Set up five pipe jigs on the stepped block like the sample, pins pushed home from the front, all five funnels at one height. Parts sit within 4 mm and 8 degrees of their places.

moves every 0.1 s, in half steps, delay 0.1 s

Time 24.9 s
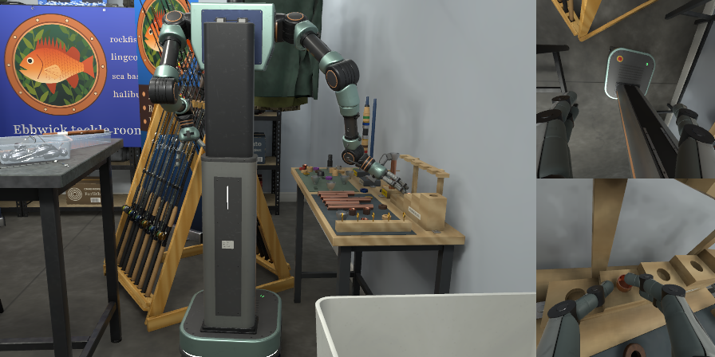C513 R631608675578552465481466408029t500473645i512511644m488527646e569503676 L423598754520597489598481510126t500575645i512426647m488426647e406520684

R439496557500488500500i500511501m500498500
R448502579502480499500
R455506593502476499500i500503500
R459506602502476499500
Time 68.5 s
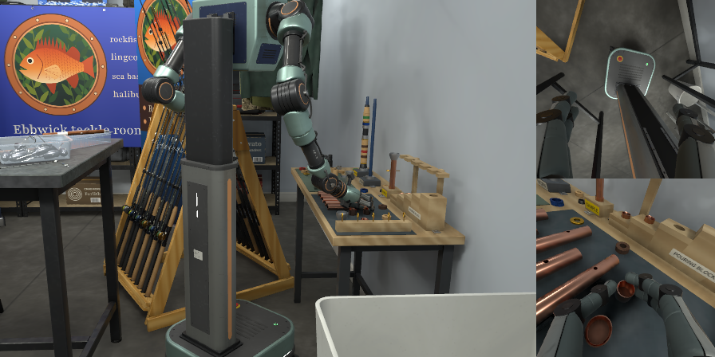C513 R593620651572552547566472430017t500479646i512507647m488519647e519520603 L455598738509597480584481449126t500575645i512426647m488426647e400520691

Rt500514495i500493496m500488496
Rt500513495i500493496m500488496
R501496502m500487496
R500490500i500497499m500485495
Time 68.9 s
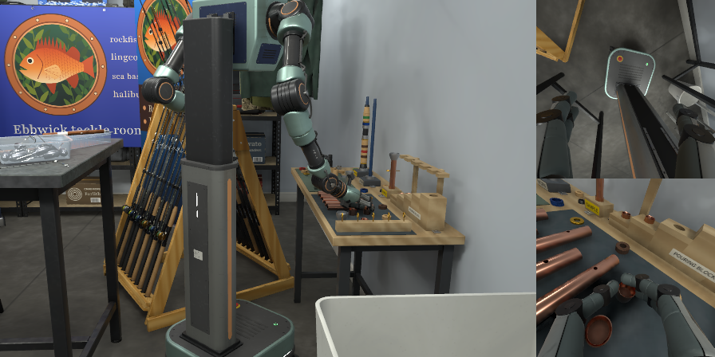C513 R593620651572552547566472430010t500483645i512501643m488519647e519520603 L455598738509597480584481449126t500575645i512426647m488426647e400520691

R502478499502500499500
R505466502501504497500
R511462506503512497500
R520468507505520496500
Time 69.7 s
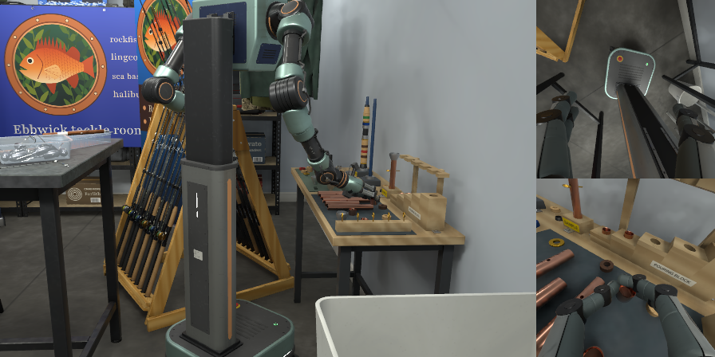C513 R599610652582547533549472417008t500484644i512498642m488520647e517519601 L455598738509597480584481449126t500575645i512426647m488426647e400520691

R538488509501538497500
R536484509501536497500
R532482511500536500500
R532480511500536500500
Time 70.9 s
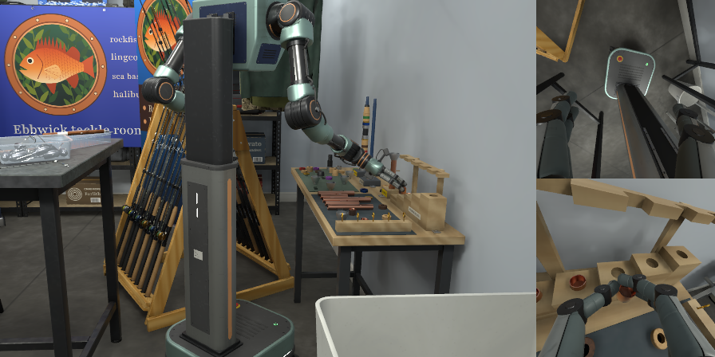C513 R627601656578550464475472407008t500484645i512498642m488520647e532534626 L455598738509597480584481449126t500575645i512426647m488426647e400520691

R545500493
R531500492
R516498496500500500500
hold
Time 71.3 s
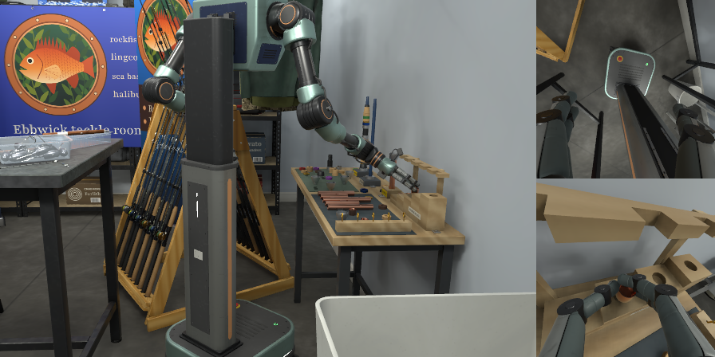C513 R637601654576551460470472409008t500484645i512498642m488520647e541534630 L455598738509597480584481449126t500575645i512426647m488426647e400520691

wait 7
Ri500499500m500483494
hold
R497500499
hold
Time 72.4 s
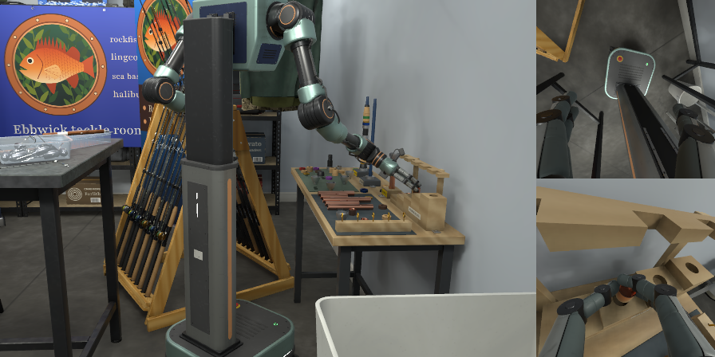C513 R638601654576551460470472409008t500484645i512497642m488519647e542534630 L455598738509597480584481449126t500575645i512426647m488426647e400520691

hold
hold
R499500503498500501500
R499502503497500503500
R500506504495500504500
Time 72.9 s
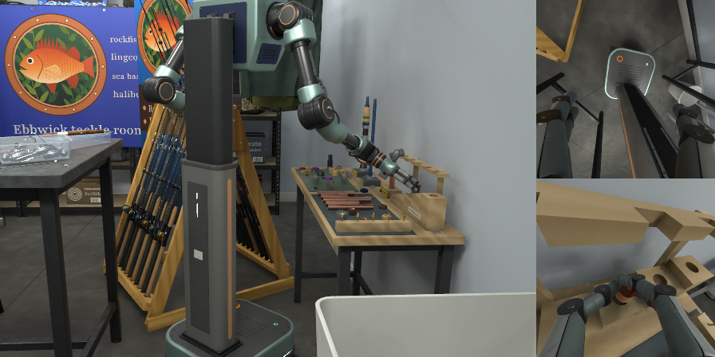C513 R637601654575552459471470409008t500484645i512497642m488519647e542534631 L455598738509597480584481449126t500575645i512426647m488426647e400520691

R500510504495500504500
R499512503497500503500
R499512503
R498508501
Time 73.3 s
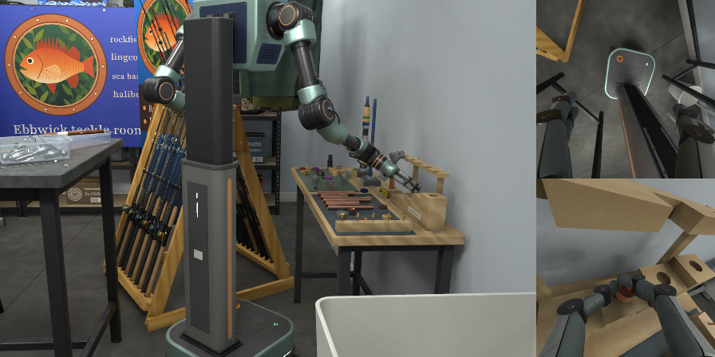C513 R638604655574552458471468410007t500484645i512497642m488520647e543535633 L455598738509597480584481449126t500575645i512426647m488426647e400520691

R497508499
hold
hold
R499502498
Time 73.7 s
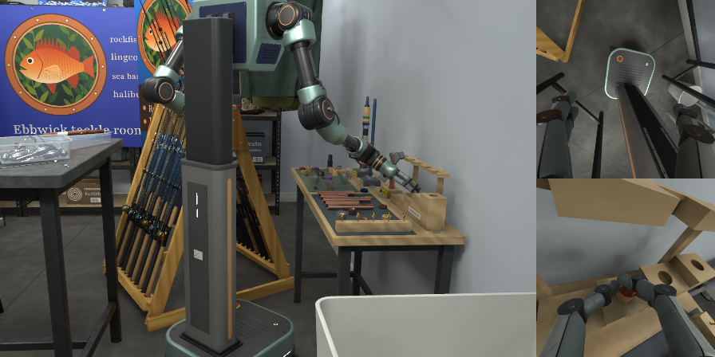C513 R638604655574552458471468410007t500484645i512497642m488520647e543535634 L455598738509597480584481449126t500575645i512426647m488426647e400520691

R497498499
R497492499500498500500
R497486499500496500500
R497484499500486500500
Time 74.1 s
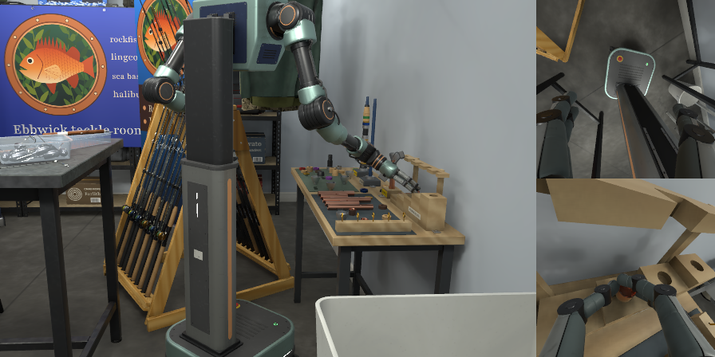C513 R637604655574553459472468410008t500484645i512497642m488519647e542535633 L455598738509597480584481449126t500575645i512426647m488426647e400520691

R497486497499476498500
R493494494499470498500
R496498495500466500500
R499498496500466500500
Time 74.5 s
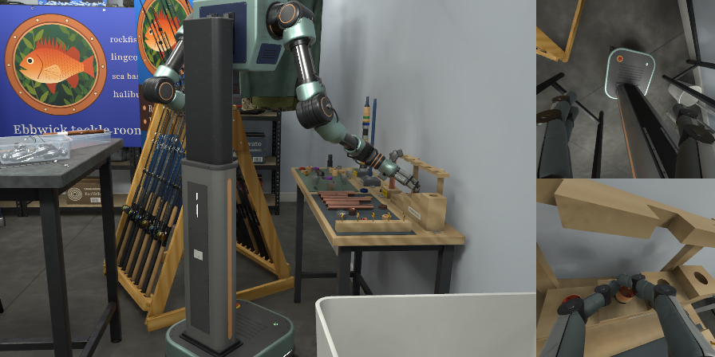C513 R637602655581552473490467406008t500484645i512497642m488519647e540532625 L455598738509597480584481449126t500575645i512426647m488426647e400520691

R497498499500468500500
R497500499500476500500
R497498499500484500500
R498498501500492500500
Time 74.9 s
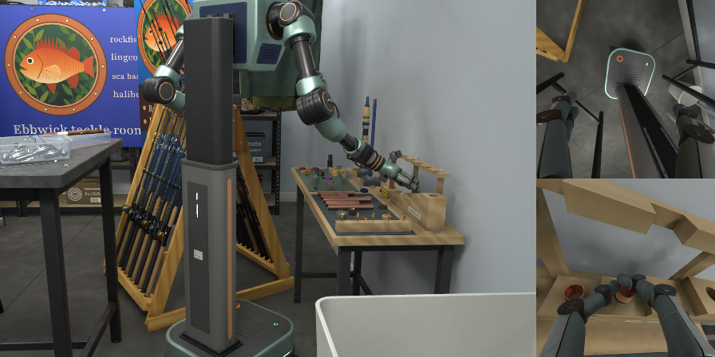C513 R637602655585552490509467406008t500484645i512497642m488519647e539528615 L455598738509597480584481449126t500575645i512426647m488426647e400520691

hold
hold
R498498501500500500500
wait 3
R500500500
R502504499502500499500
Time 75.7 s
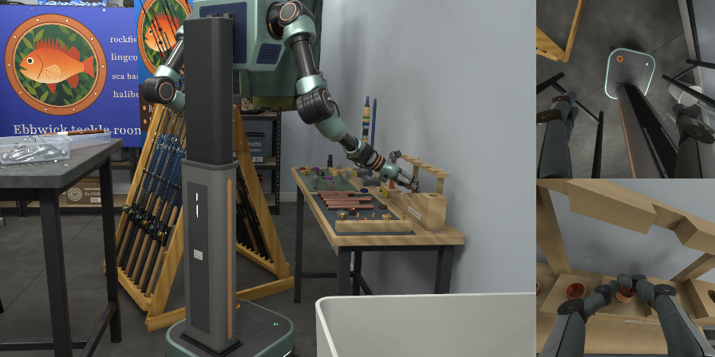C513 R637602655585552492512467406008t500484645i512497642m488519647e539527614 L455598738509597480584481449126t500575645i512426647m488426647e400520691

R500510500
R498512501502500499500
R498510501t500510496m500482493
R500506500
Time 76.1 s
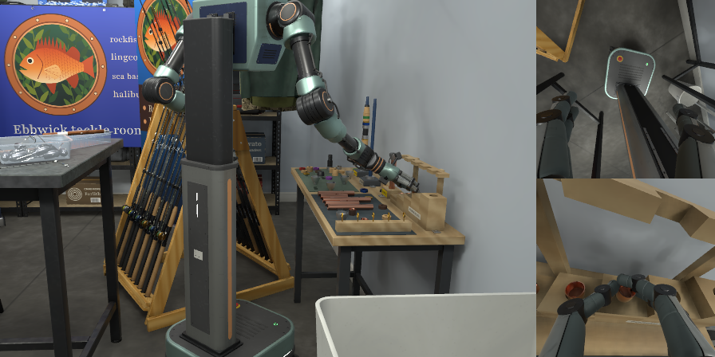C513 R637604655585552493511468406008t500484645i512497642m488519647e539528615 L455598738509597480584481449126t500575645i512426647m488426647e400520691

Rm500484494
hold
R499502498
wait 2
R499498498
R499494498
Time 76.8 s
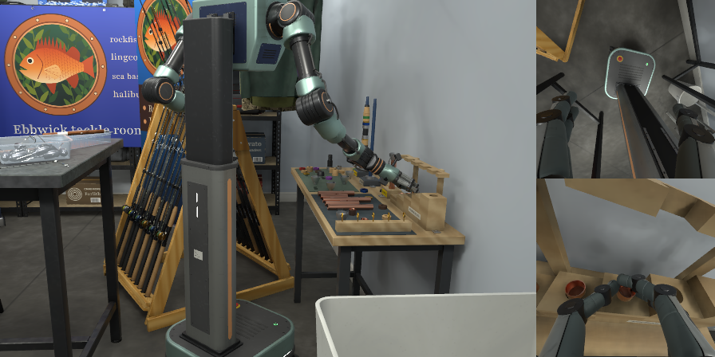C513 R637605655585552493511468406008t500484645i512497642m488519647e539528616 L455598738509597480584481449126t500575645i512426647m488426647e400520691

R499488498m500482493
R500482500502504499500
R501484502500514500500
R500490504500522500500
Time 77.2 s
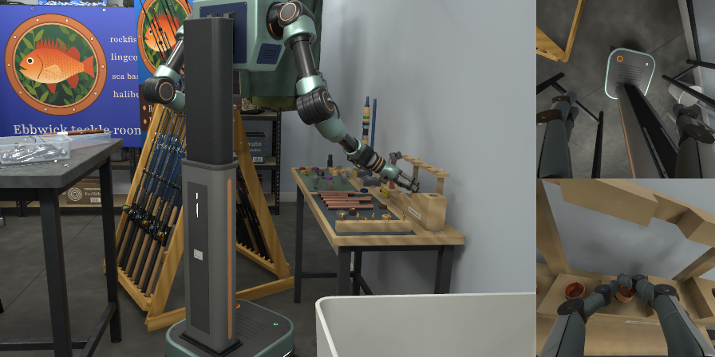C513 R637603655585552492510469406008t500484645i512497642m488519647e539528615 L455598738509597480584481449126t500575645i512426647m488426647e400520691

R500494506499530498500
R501496504499534498500
R503498503500536500500
R503500503500536500500
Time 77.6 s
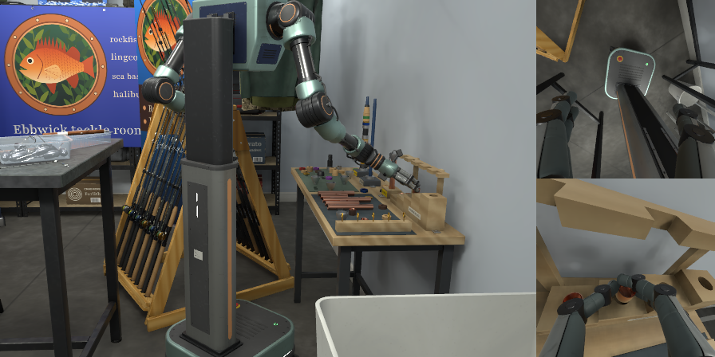C513 R637601655582551474490469406008t500484645i512497642m488519647e540531623 L455598738509597480584481449126t500575645i512426647m488426647e400520691

R501498504500536500500
R501498504500536500500
R503498503500536500500
R501498504500534500500
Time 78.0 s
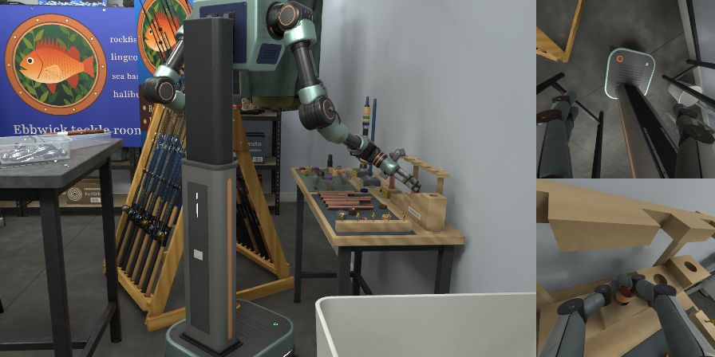C513 R638601655572552453465469412008t500484645i512497642m488519647e544535635 L455598738509597480584481449126t500575645i512426647m488426647e400520691

R501498504500526500500
R500498500500516500500
R497498499500508500500
hold
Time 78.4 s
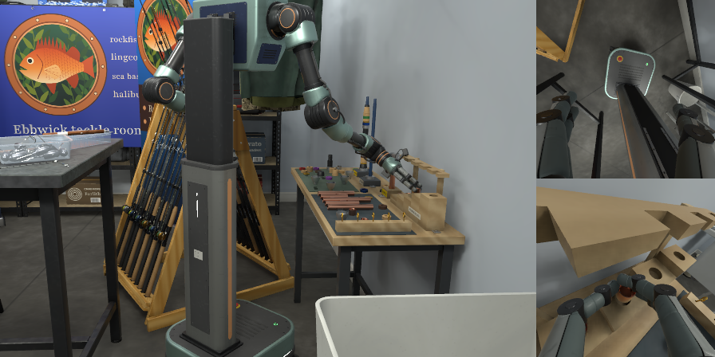C513 R638601655561552440448469420008t500484645i512497642m488519647e549535644 L455598738509597480584481449126t500575645i512426647m488426647e400520691

hold
hold
hold
R500500500
R500502500
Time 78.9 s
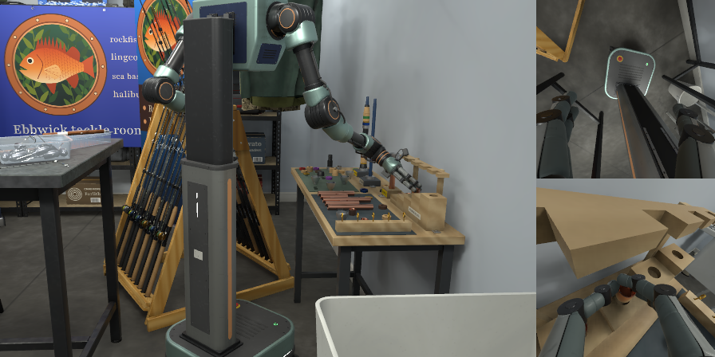C513 R638601655560552439447469421008t500484645i512497642m488519647e549535645 L455598738509597480584481449126t500575645i512426647m488426647e400520691

R498506501
R496508500
R498510501
R500510500
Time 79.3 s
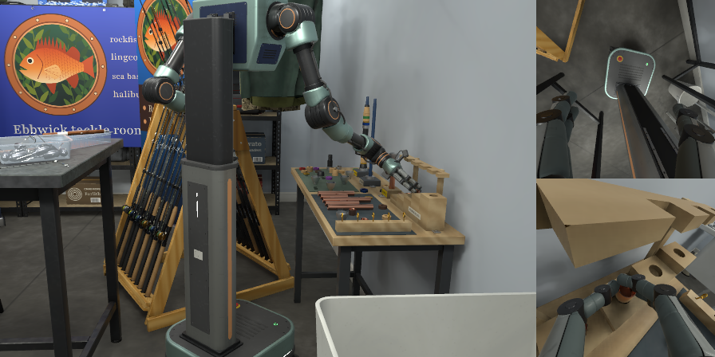C513 R638603655560552439447469421008t500484645i512497642m488519647e549535646 L455598738509597480584481449126t500575645i512426647m488426647e400520691

R498506501
R497502499
hold
hold
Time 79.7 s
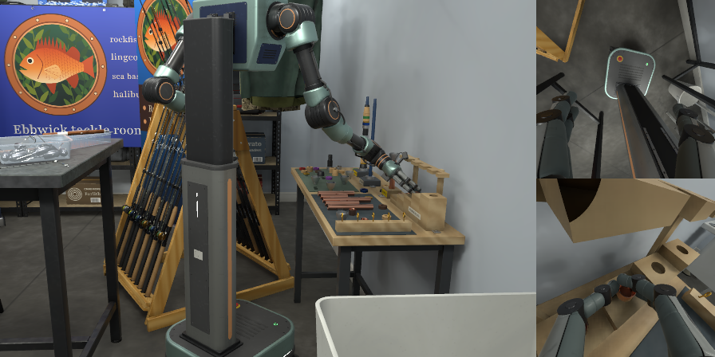C513 R638605655560552439447469421008t500484645i512497642m488519647e549535647 L455598738509597480584481449126t500575645i512426647m488426647e400520691

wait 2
Rt500507498m500486495
Rt500502499m500495499
Rt500499500i500501500m500501500
Rt500498500i500502500m500502500
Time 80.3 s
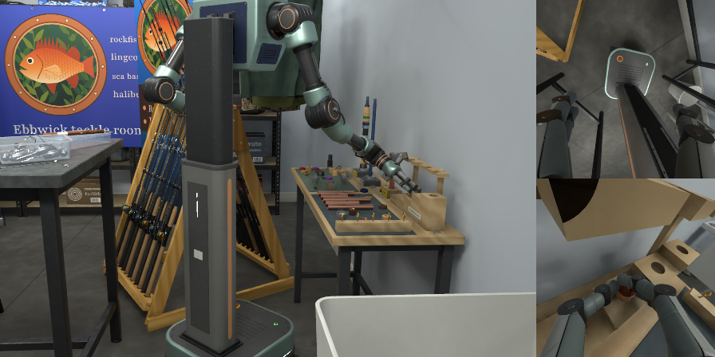C513 R638605655560552439447469421008t500483646i512497642m488519647e549535647 L455598738509597480584481449126t500575645i512426647m488426647e400520691

Rt500497500i500504501m500503500
Rt500496500i500505501m500504500
Rt500488500i500523503m500510500
Rt500487500i500523503m500506499
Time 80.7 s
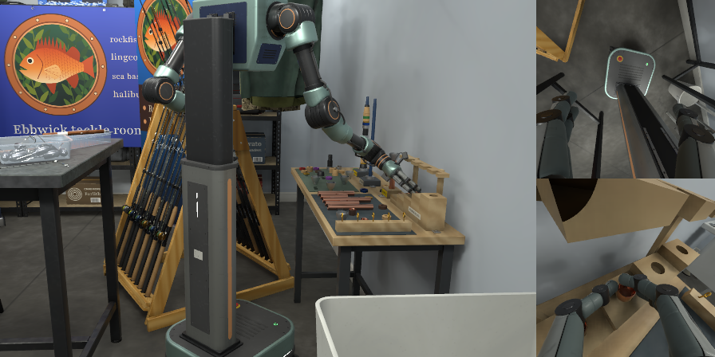C513 R638605655560552439447469421014t500481645i512500643m488522647e549535647 L455598738509597480584481449126t500575645i512426647m488426647e400520691

Rt500486500i500521503m500502499
Rt500488500
Rt500489501i500506501m500498500
R501500502
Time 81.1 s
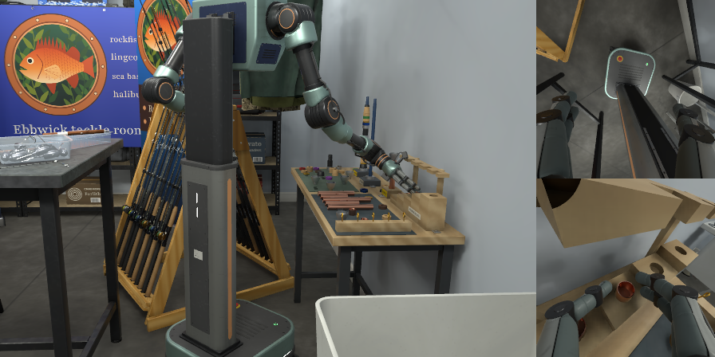C513 R638604655561551439447469421036t500472644i512523646m488527647e549535647 L455598738509597480584481449126t500575645i512426647m488426647e400520691

R499500503
R496498506
R487498510t500494502i500501500
R467494515t500496501
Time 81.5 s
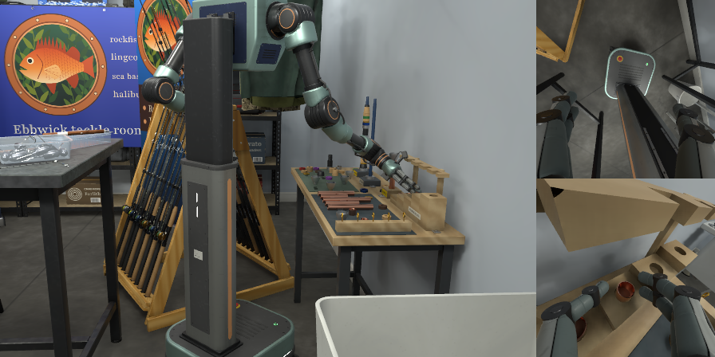C513 R637604656561551439447469421042t500466645i512525647m488526647e548536646 L455598738509597480584481449126t500575645i512426647m488426647e400520691

R447490519500498500500t500499501
R434492513499490498500t500501501
R431496506499484496500t500508500
R431502495498476494500t500508499
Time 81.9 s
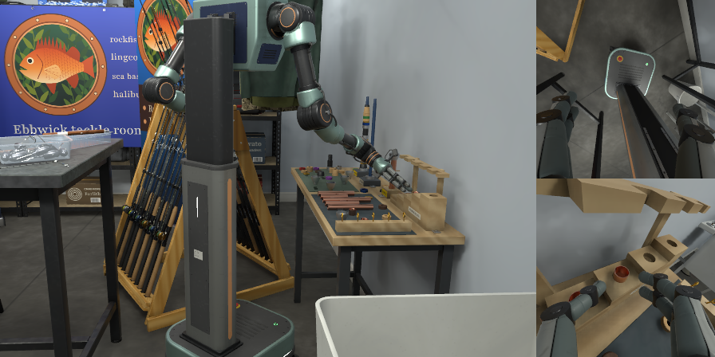C513 R626603659564551442451469419044t500465646i512526647m488526647e536538641 L455598738509597480584481449126t500575645i512426647m488426647e400520691

R437508488500468494500t500507499
R442512484500464494500
R444514484500462494500
R448514484500464496500
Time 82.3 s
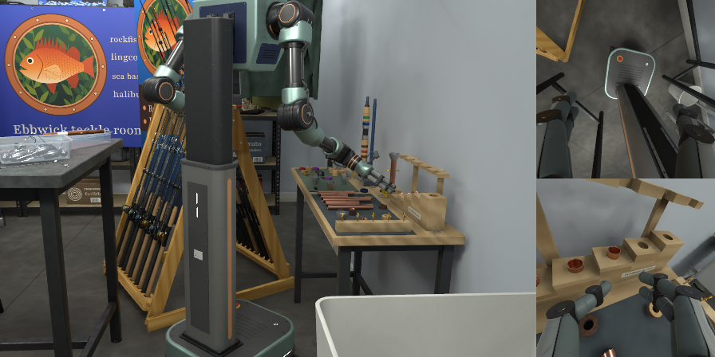C513 R614604657576548457468470410037t500472645i512526647m488526647e523536632 L455598738509597480584481449126t500575645i512426647m488426647e400520691

R448514484501464497500
R446516483500462500500
R448514482500462500500
R448510482502464499500
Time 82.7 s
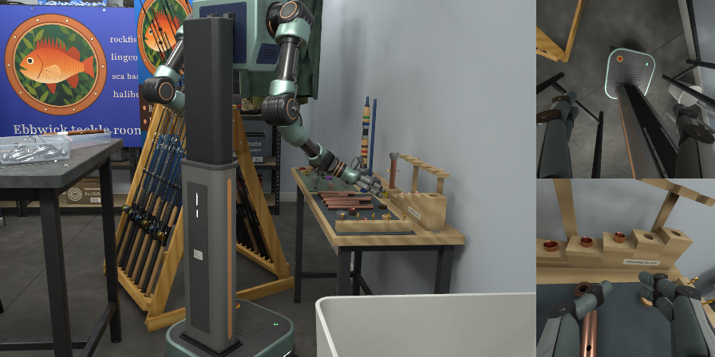C513 R602608654586547480494471405037t500472645i512526647m488526647e511530620 L455598738509597480584481449126t500575645i512426647m488426647e400520691

R448506484500464500500
R447504485501462502500
R447500487501462504500
R447500487498464505500
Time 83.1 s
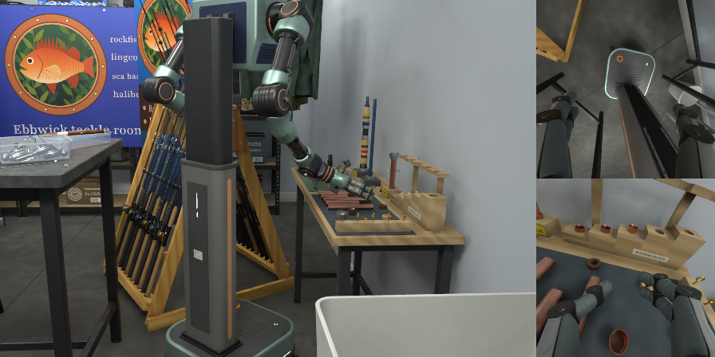C513 R591609651588547505520471406037t500472645i512526647m488526647e504522609 L455598738509597480584481449126t500575645i512426647m488426647e400520691

R454502488498468505500
R464502491498476505500
R476502494500486504500
R491500499499494503500
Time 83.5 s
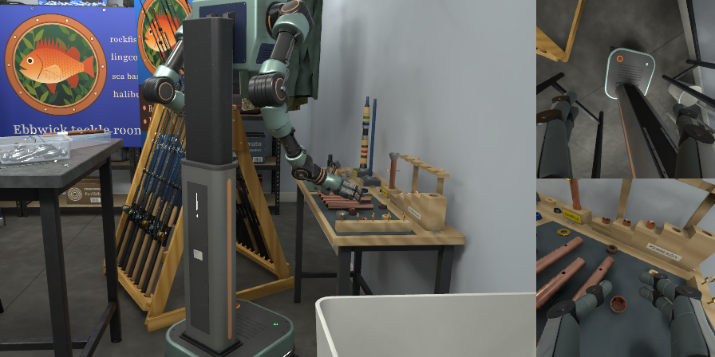C513 R580610649582551525544472415037t500472645i512526647m488526647e502514601 L455598738509597480584481449126t500575645i512426647m488426647e400520691

R498500501
R501498502
hold
hold
hold
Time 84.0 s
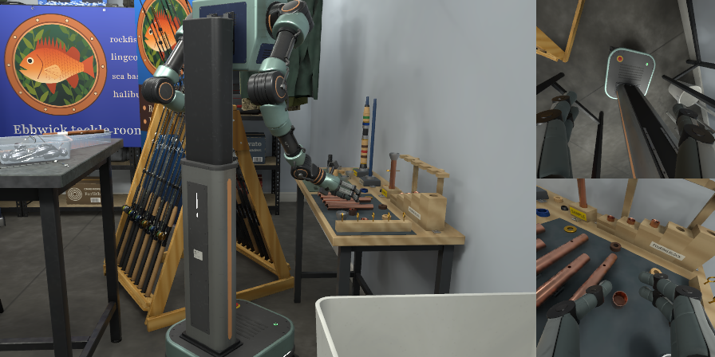C513 R579610649581552526545472416037t500472645i512526647m488526647e502514600 L455598738509597480584481449126t500575645i512426647m488426647e400520691

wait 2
R503500503
hold
R503498501
hold
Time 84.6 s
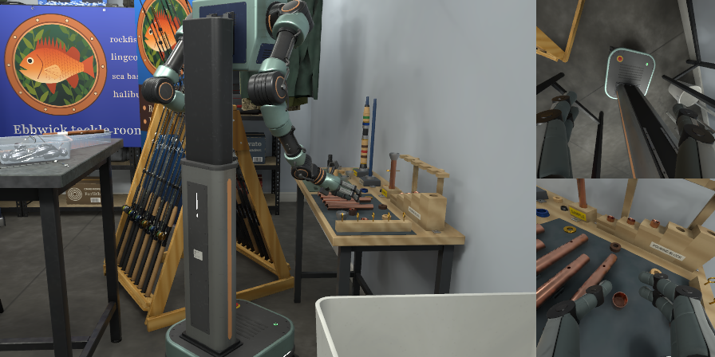C513 R579610649581552526545472416037t500472645i512526647m488526647e502514601 L455598738509597480584481449126t500575645i512426647m488426647e400520691

hold
R500506500
R500514500502498499500
R500526500
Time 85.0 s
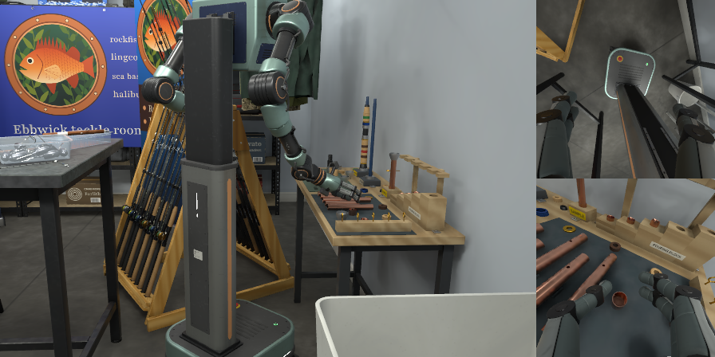C513 R579611649581552527546472416037t500472645i512526647m488526647e502514601 L455598738509597480584481449126t500575645i512426647m488426647e400520691

R500534500500500500500
R500532500
R500526500
R500518500
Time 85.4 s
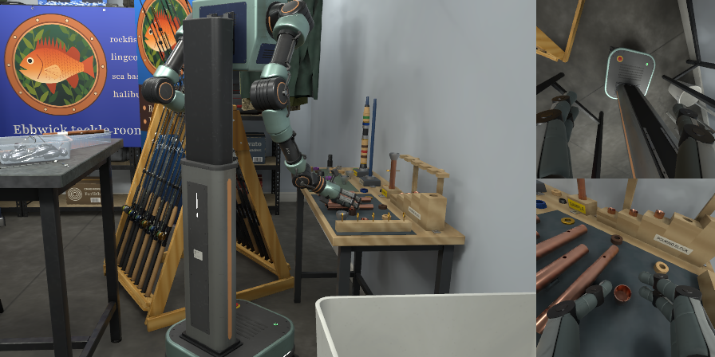C513 R580618648581551527546472416037t500472645i512526647m488526647e504519605 L455598738509597480584481449126t500575645i512426647m488426647e400520691

R501510502
R501504502
hold
hold
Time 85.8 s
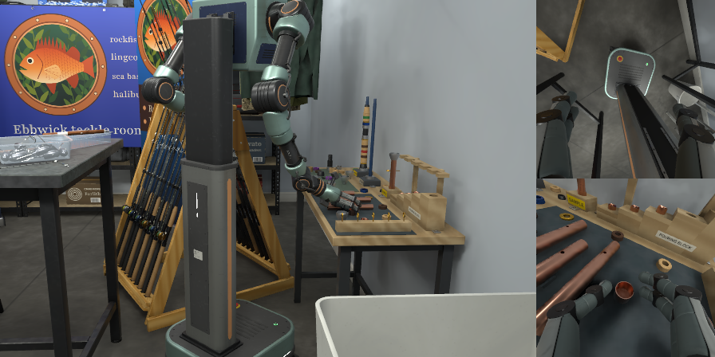C513 R580620649581551527546472416037t500472645i512526647m488526647e504520607 L455598738509597480584481449126t500575645i512426647m488426647e400520691

hold
hold
R497500499
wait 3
Rt500505500i500495500m500495500
hold
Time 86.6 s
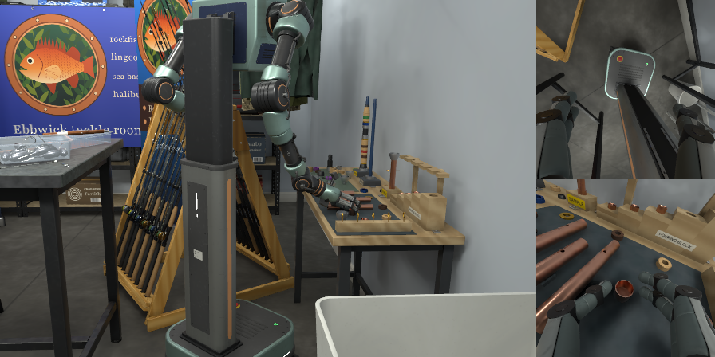C513 R579620648581551527546472416037t500473645i512526647m488526647e504520607 L455598738509597480584481449126t500575645i512426647m488426647e400520691

Rt500505500i500495500m500495500
Rt500505500i500495500m500495500
Rt500505500i500495500m500495500
Rt500505500i500495500m500495500
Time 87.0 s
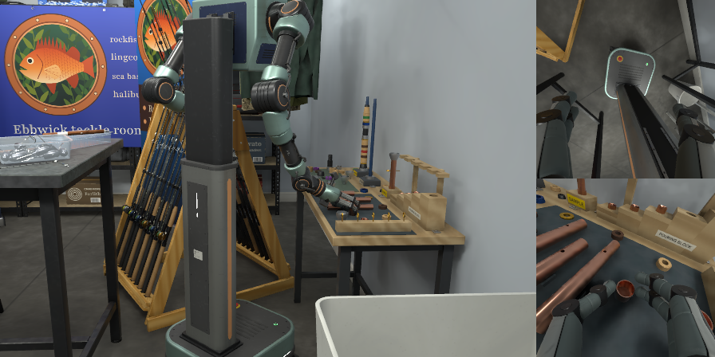C513 R579620648581551527546472416024t500479645i512520647m488520647e504520607 L455598738509597480584481449126t500575645i512426647m488426647e400520691

Rt500501500i500495500m500499500
Ri500495500
Rt500499499i500495500
Ri500495500
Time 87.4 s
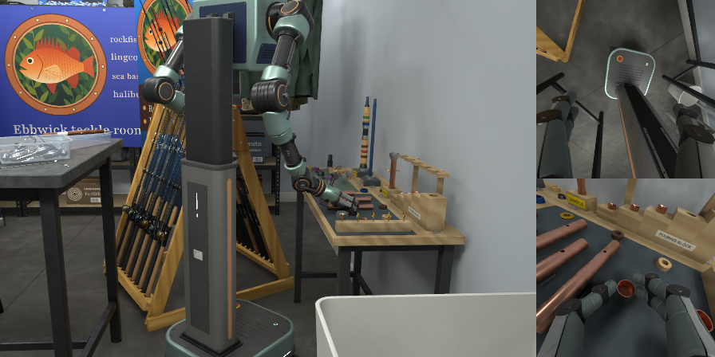C513 R579620648581551527546472416021t500480646i512514647m488520647e504520607 L455598738509597480584481449126t500575645i512426647m488426647e400520691

Ri500495500
Ri500495500
Ri500495500
Rt500499501i500495500
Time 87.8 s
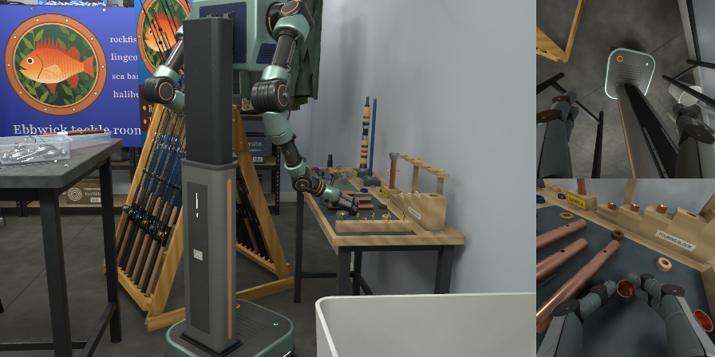C513 R579620648581551527546472416019t500479645i512509647m488519647e504520607 L455598738509597480584481449126t500575645i512426647m488426647e400520691

Rt500503500i500498499m500496499
Rt500509497i500495497m500491497
Rt500515495i500492496m500487496
Rt500514495i500492496
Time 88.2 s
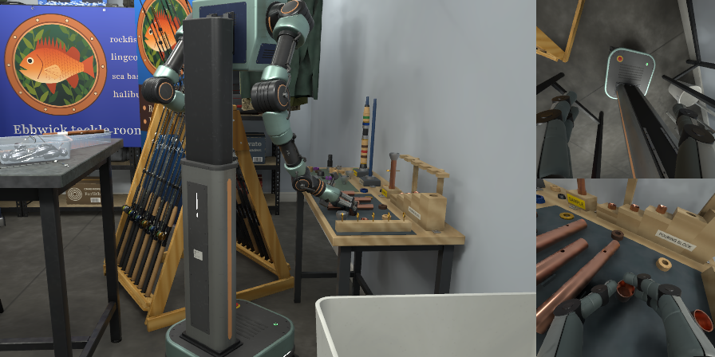C513 R579620648581551527546472416014t500481645i512504645m488518647e504520607 L455598738509597480584481449126t500575645i512426647m488426647e400520691

R500496500m500487496
R500490500m500485495
R504478500500502500500i500498500m500484495
R511464500501504497500
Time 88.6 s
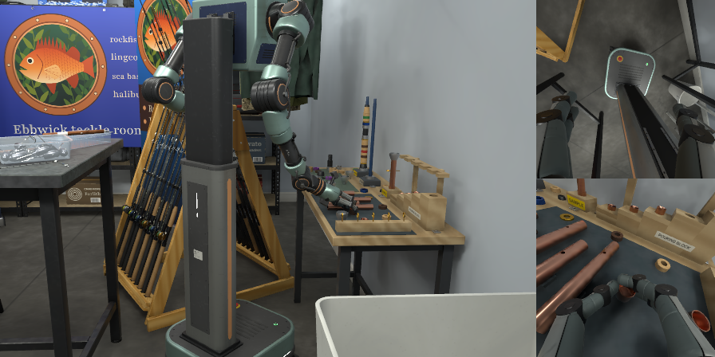C513 R580618648582551527545472415008t500483645i512497642m488519647e504519605 L455598738509597480584481449126t500575645i512426647m488426647e400520691

R525460497501510497500
R544462491500520496500
R561466491502530495500
R571474489503534497500
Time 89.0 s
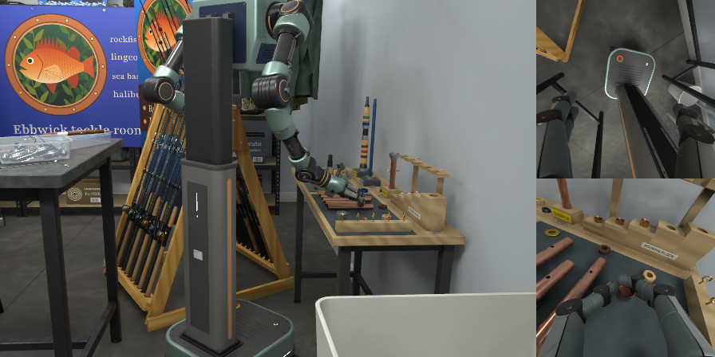C513 R586610646585549518535472411008t500483645i512496642m488519647e505517602 L455598738509597480584481449126t500575645i512426647m488426647e400520691

R575476487501536497500m500483494
R575474487499538498500
R571470489500538500500
R568470488500538500500
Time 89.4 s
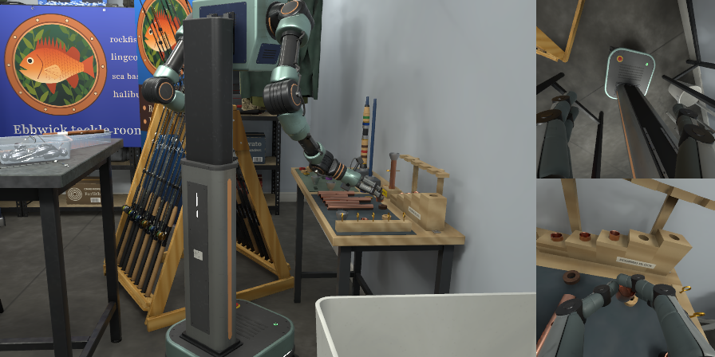C513 R603605643588548494509472404008t500483645i512496642m488519647e513520604 L455598738509597480584481449126t500575645i512426647m488426647e400520691

R569470490501538502500
R574470490500536504500
R576474491500532504500
R582478491500530504500
